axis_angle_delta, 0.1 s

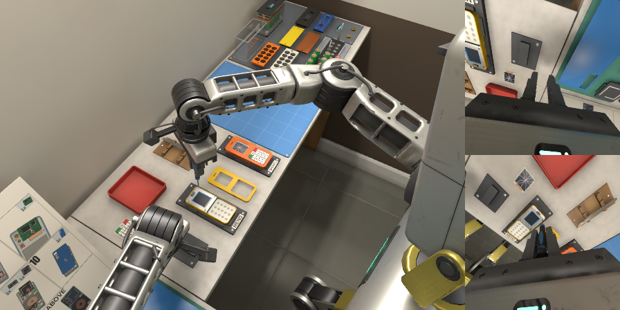R 509 -2 111, 0 0 -100, 95 -32 0, 16. L 428 177 61, 20 -7 -98, -22 97 -11, 20. Base. Camera 160 307 759, 38 -48 -79, -76 -65 3

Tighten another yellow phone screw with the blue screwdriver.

right position: 0.0 0.0 0.0; rotation: 0.00 0.00 1.00 30.0; gripper: 0.0
left position: 0.0 0.0 0.0
base: 0.0 0.0 0.0
